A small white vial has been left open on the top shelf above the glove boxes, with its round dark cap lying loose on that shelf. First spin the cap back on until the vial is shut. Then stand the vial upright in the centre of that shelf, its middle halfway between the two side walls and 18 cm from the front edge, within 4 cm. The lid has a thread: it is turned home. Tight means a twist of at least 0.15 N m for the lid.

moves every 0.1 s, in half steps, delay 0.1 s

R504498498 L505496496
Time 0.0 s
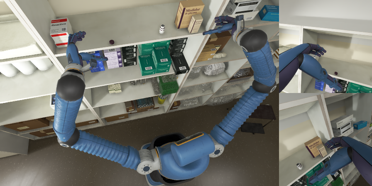C563 R595631416433549555564501577116t515473639i523611642m506611642r489611637e697697368 L454620367543547577570537439116t515527639i523389642m506389642r489389637e404717293

R505490496e496500509 L505490496e504502532
R505476496e489490519 L505476496e515496579
R504462498e487478522 L507462500e526484606
R504460501e488470521 L506456502e531478605
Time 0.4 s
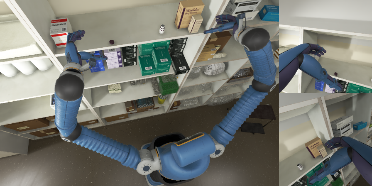C563 R595627415433549555564501577116t515473639i523611642m506611642r489611637e695695370 L454615367543547577570537439116t515527639i523389642m506389642r489388637e408715306

R506466499e493474517 L504464501e532480593
R505480496e494488515 L502478497e535492583
Re495500511 Le528502558
hold
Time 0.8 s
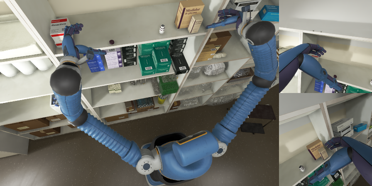C563 R595622416433549555564501577116t515473639i523611642m506611642r489611637e694691373 L454611367543547577570537439116t515527639i523389642m506389642r489388637e414712322

R502496497
hold
hold
hold
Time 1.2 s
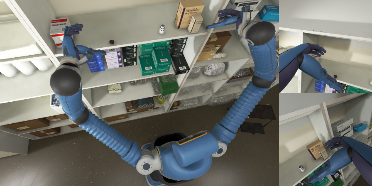C563 R595622416433549555564501577116t515473639i523611642m506611642r489611637e693691373 L454611367543547577570537439116t515527639i523389642m506389642r489388637e415712323

Lr500512501
Lr499551491
Li501500500r500571464
Lr502558437
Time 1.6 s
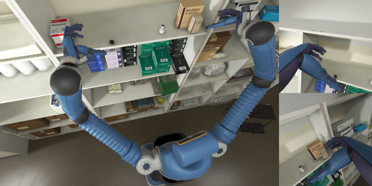C563 R595622416433549555564501577116t515473639i523611642m506611642r489611637e693691373 L454611367543547577570537439116t515527639i523389642m506389642r489444624e415712323

Lr502525448
hold
Lr501500493
hold
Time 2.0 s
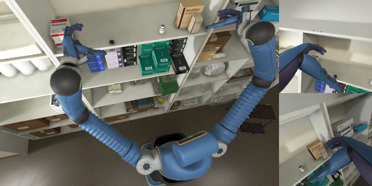C563 R595622416433549555564501577116t515473639i523611642m506611642r489611637e693691373 L454611367543547577570537439116t515527639i524389642m506389642r491469571e415712323

hold
Rr500488501
Rr499450491
Ri501500500r500429464
Rr502442437
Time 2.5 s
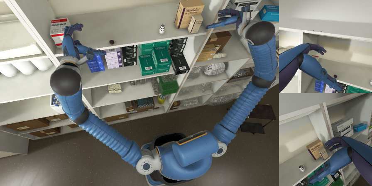C563 R595622416433549555564501577116t515473639i523611642m506611642r489572633e693691373 L454611367543547577570537439116t515527639i524389642m506389642r492469571e415712323

Rr502475448
hold
Rr501500493
hold
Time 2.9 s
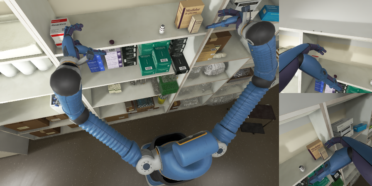C563 R595622416433549555564501577116t515473639i524611642m506611642r491532572e693691373 L454611367543547577570537439116t515527639i524389642m506389642r492469571e415712323

R494504501t500503501i500496500m500496500e501500498 L506504509497500505500t500496501i500504500m500504500e495506497
R478512507503502500500t500506502i500493500m500493500e504494491 L507518525493502510500t500493502i500507500m500507500e486508485
R457524516t500509502i500491500m500490500e497494498 L509534546487504518500t500491502i500510500m500510500e477510470
R440536524506504499500t500511502i500490500m500490500 L510550566480506525500t500490502i500510500m500510500e479508471
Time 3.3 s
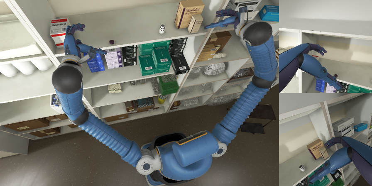C563 R591625417433549556565500576113t515477640i524605642m506605642r492531571e693690372 L455614371541552575568538437112t515522640i524395642m506395642r492469571e412713319

R428544530506504499500t500510503i500490500m500490500 L511560578476506527500t500491503i500510500m500510500e484506477
R424546532506504499500t500510502i500490500m500490500 L514564585477506530500t500490501i500510500m500510500e495506497
R427544532506504499500t500511500i500490500m500490500 L515562584477506530500t500489500i500510500m500511500e506506519
R431544529507504500500t500510498i500490500m500489500 L519562581477506530500t500489498i500510500m500511500e513508531
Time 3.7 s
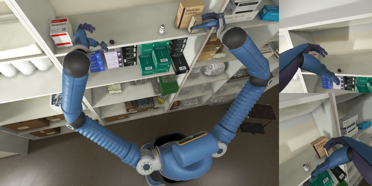C563 R575634424436547560567497574085t515492645i524591642m506591642r492531571e686691377 L456629388531572563556540427084t515508644i524409642m506409642r492469571e411714318

R431546529507504500500i500490500m500489500 L521560581477508530500t500494499i500510500m500510500e516506536
R432548531506504499500t500502497i500495500m500495500 L521560581477508530500i500505500m500505500e518506537
R434548532506504499500t500504499i500496500m500497500 L519562581477506530500i500504500m500503500
R437552534506504499500t500504501 L517564580477506530500t500495499
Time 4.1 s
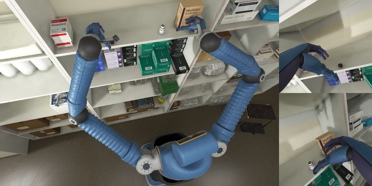C563 R560644432438545564569493572068t515497642i524581642m506581642r492531571e677692382 L458643405516587547544537418068t515502643i524419642m506419642r492469571e415714326

R448554537506504499500t500505501 L516560575478506528500t500496500
R465550536504504501500t500500499 L515552569482504526500t500498501i500501500m500502500r500500499
R481544533504504501500t500504501i500497500m500497500r500500498 L515542555485504521500t500494501i500504499m500504499r500499497
R494536525t500501500i499500500m500499500r500500499 L515532542487504518500t500499500i500499500m501500500r500499500
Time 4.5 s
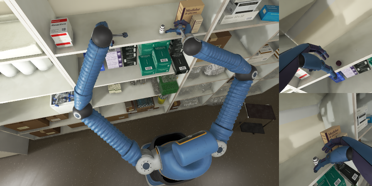C563 R549656441440543568571490570063t515501643i524579642m506579642r492531571e672695387 L460657420499595533534531411060t515497643i524422642m506422642r491469570e420715333

R500526517t500502500i500501500 L512522528491502513500i500499500r500500501
R502516511r500500501 L509514519494500508500
R501508506 L503506510497500505500m500499500
hold
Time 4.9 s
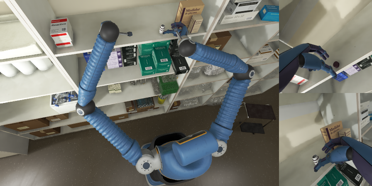C563 R549662445440542568572489569059t515504643i524579642m506578642r492531570e672698389 L461662426492596526530528409059t515496643i524422642m507421642r491469571e422715336

L503498500
hold
hold
hold
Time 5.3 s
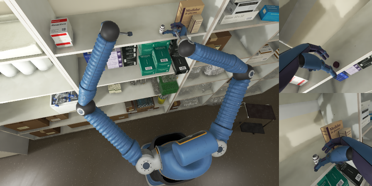C563 R548662445440542568572489569059t515505643i524579642m506578642r492531571e672698389 L461663427491596526530527409060t515496643i524422642m507421642r491469571e422715336

hold
R508496496 L508494496
R509494494503500500500 L509492494
Le501498498
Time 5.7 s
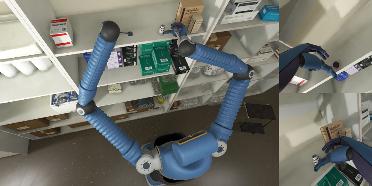C563 R549662445441542569572489569059t515505643i524579642m506578642r492531571e673698389 L461662427491596526530527409060t515496643i524422642m507421642r491469571e422715336

R505496496500500500500
R504496498
hold
R503500500t499502500i500497500m500497500 L504496501498500499500t500498500i500502500m500502500
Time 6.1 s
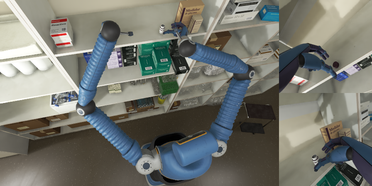C563 R549662445441542569572489569059t515505643i524579642m506578642r492531571e673698389 L461662426491596526530527409060t515496643i524422642m507421642r491469571e422714335

R500510507i500499500m500499500 L503502507492500497500i500501500m500501500e507494505
R497522518t500509502i499495499m500496499r500500498 L499508516486502495500t500490502i499505500m499505499r500500498e512484504
R491534530500502500500t500501500i500498500m500498500r499500500 L494512525476502493500t499498500i500502500m500502500r499500500e521474505
R484540537m501500500r500500501 L493520531471500489500t500496501i500502500m500502500r499500500e529470511
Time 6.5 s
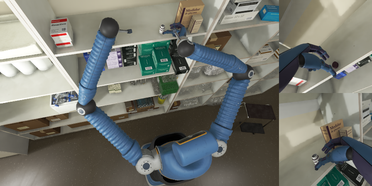C563 R547667449441542569572489568049t515511645i523575642m506575642r491531570e672700391 L461665429495599515530516406049t515489645i523426642m506425642r491469570e425711336

R479534537m501500500r500500501 L491524530472500490500t500503499r500500501e526472508
R481526531 L492530521477500494500e517482504
R484516523 L497528508483500496500i500499500e507488497
R487508515 L501526498491500496500e497494490
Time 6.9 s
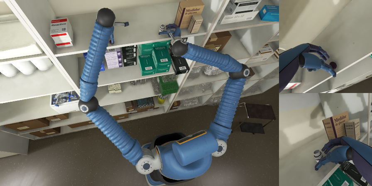C563 R543673457441542569572489568052t515508644i524575642m507575642r491531571e669703394 L459671434501600498530498405051t515491644i524426642m506425642r491469570e428706335

R490504508 L502520497495500497500e495496489
R496502502 L502510497e498498496
R502498501 L506502499e500500503
R506498502 L507498500500500500500
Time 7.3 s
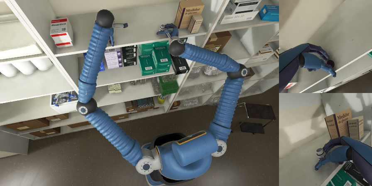C563 R540674458441542569572489568052t515508644i524575642m507575642r491531571e667704395 L458675434502600495530495405052t515491644i524425642m506425642r491469570e427705333

hold
hold
L503496495
hold
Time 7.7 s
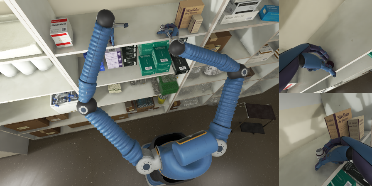C563 R541674459441542569572489568052t515508644i524575642m507575642r491531571e667704395 L459675434502600495530495405052t515491644i524425642m506425642r491469570e427705333

R502496494 L500496493
R501496496
R501496496 L502496497
L504496498
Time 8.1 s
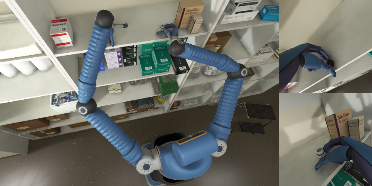C563 R540674458441542569572489568052t515508644i524575642m507575642r491531571e667703395 L458675433502600495530495405052t515491644i524425642m506425642r491469570e427705332

hold
hold
R506498499t500503500i500497500m499497500 L504496498t500497500i500503500m500503500
R508498503i500498500m499499500 L503498500t500498500i500501500m500501500
R507500505t500508501i500496499m500497499r500500498 L503500502t500492501i500504499m500503499r500500498
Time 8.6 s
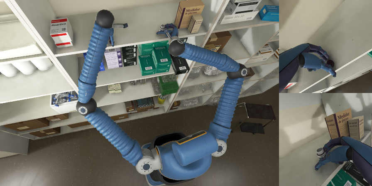C563 R540674458441542569572489568048t515510644i524574642m506573642r491531571e667704395 L458675434502600495530495405048t515489644i524426642m506427642r491469570e427705333

R506502502t500501500i500498500m500498500r500500499 L503502502t500499500i500502500m500502500r501500500
R504506498t500505501i500497500m500498500 L503504500t500496500r501500500
R504506498t500498500i500500501m500500501r500500501 L504506498t500503500r500500501
R502506497 L505506496
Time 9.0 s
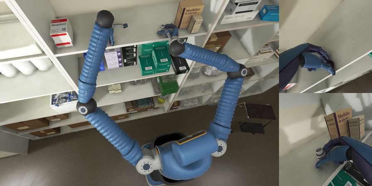C563 R541676459441542569572489568041t515515645i524570642m506571641r491531570e667704395 L458676434502600495530495405042t515485644i524428642m506429642r492469570e426706333

R505496496 L505496496
Li500501501
R504494498 L504496498
hold
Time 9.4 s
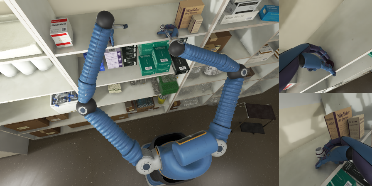C563 R541676459441542569572489568044t515512645i524571643m506572642r491531570e667705395 L458676434502600495530495405045t515489645i524429642m506429642r491469570e426706333

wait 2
Ri500498500m500499500 Li500502500
Rt500503500i500494500m500495500 Lt500497500i500505500m500504501
Rt500507500i500491499m500492500 Lt500493500i500508500m500507501
Rt500510500i500490499m500490500 Lt500490500i500510500m500510500
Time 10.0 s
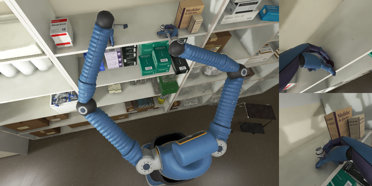C563 R541676459441542569572489568036t515515645i524566643m506567642r491531570e667704395 L458676434502600495530495405037t515485645i524434642m506433643r491469570e426706333

Rt500499500i500498500m500497500 Lt500489500i500505500m500506500
Rt501505501i499496499m500499499r500500499 Lt500501500i500501500m500506500
Rt501513501i498493497m500496497r500500496 Lt500498500i500503499m500502499
Rt501521500i498491496m500493496 Lt500490501i499507498m500505498r500500498
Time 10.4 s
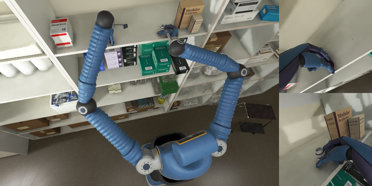C563 R541676459441542569572489568032t515517645i524564643m506565642r491531569e667704395 L458676434502600495530495405029t515482644i524438643m506439643r491469570e426706333

Rt501518500i499490496r500500496 Lt501480500i499509497m500506496r500500496
Rt501517500i499487496m500490496r500501496 Lt501478500i498509497m500508496
Li498510497r500500496
Rr500501497 Lm499509497r500499496
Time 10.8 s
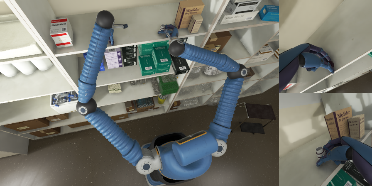C563 R541676459441542569572489568030t515520645i525565643m507565642r491532563e667704395 L458676434502600495530495405025t514479645i524439642m507439642r492468566e426706333

Rm499490496r500501497
Lt502481500m500509496r500499497
Rr500501497 Lr500499497
hold
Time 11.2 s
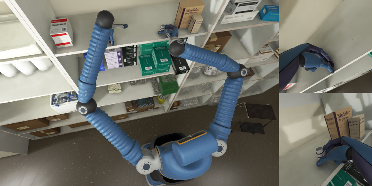C563 R541676459441542569572489568030t515520645i525565643m506565642r491534560e667704395 L458676434502600495530494405025t514479645i524440643m506439642r491467561e426706333

Rr500502498 Lr500499497
hold
R506496499 Lr499498498
hold
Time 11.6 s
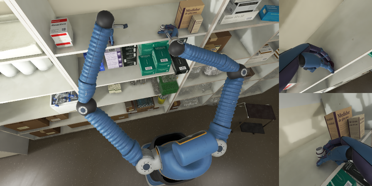C563 R541676459441542569572489568030t515520645i525565643m506565642r491535558e667705395 L458676434502600495530494405025t514479645i524440643m506439642r491465558e426706333

hold
hold
R492488494500494500500 L507484497502498501500
R475480490500486500500 L511468498503496502500
R456482486500478500500 L519450501508494503500
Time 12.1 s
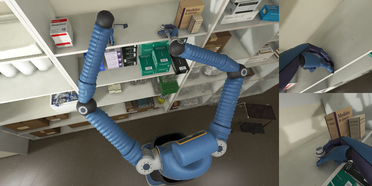C563 R539675459439542567570489570030t515520645i525565643m506565642r491535558e666704396 L458674434502600495531495405025t514479645i524440642m506439642r490464558e428704333

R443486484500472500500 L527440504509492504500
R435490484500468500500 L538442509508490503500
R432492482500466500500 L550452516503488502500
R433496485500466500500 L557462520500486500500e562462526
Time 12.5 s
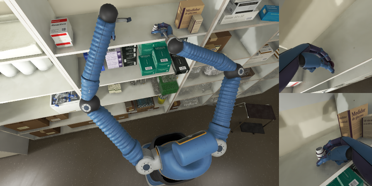C563 R525673455427543553554489583030t515520645i525565643m506565642r491535558e661707398 L464664437500600501537500407025t514479645i524440642m506439642r490464558e437697336

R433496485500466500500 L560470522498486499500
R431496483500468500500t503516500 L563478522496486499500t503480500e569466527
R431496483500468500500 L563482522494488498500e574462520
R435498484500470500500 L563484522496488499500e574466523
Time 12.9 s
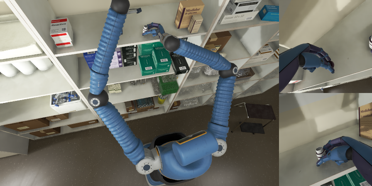C563 R509673452417544534532489594030t515520645i525565643m506565642r491535558e653710402 L476659442501600498546497411025t515479645i524440643m506439642r490464558e451688340

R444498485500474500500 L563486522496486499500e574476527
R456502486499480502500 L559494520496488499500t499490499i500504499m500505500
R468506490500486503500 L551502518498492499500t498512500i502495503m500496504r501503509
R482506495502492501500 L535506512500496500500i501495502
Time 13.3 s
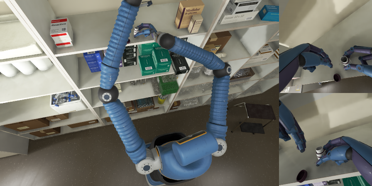C563 R497674449412544519516489598030t516520645i525565643m506564642r491535558e647713404 L489657447503600494554494416000t516460645i523448640m506449639r491465558e464684345

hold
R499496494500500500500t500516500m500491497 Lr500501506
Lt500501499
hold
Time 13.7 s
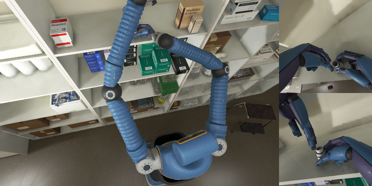C563 R495674448412544517513489598030t515520645i525565643m506565642r491535558e646713405 L492658448503600495555494417015t515473645i523443642m506443642r491468569e465684345

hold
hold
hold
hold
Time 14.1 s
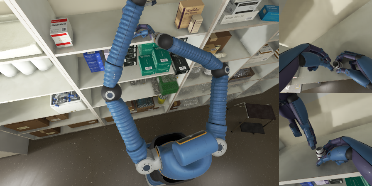C563 R495674448412544517513489598030t515520645i525565643m507565642r491535558e646713405 L491658448503600495555494417014t515472644i523443642m506443642r491468571e465684345

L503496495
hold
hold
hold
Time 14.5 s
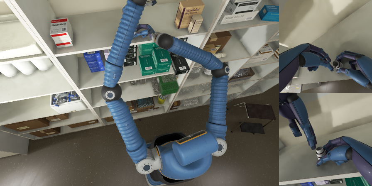C563 R495674448412544517513489598030t515520645i525565643m507565642r491535558e646713405 L491658448503600495555494417014t515472644i523443642m506443642r491468571e465684345

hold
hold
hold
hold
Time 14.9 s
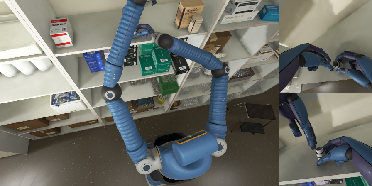C563 R495674448412544517513489598030t515520645i525565643m507565642r491535558e646713405 L491658448503600495555494417014t515472644i523443642m506443642r491468571e465684345

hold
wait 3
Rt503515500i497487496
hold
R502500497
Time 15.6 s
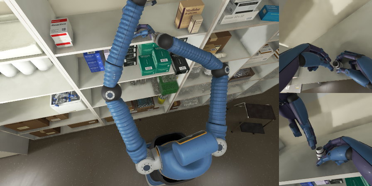C563 R495674448412544517513489598030t516520645i524565643m507564642r491535558e646713405 L491658448503600495555494417014t515472644i523443642m506443642r491468571e465684345

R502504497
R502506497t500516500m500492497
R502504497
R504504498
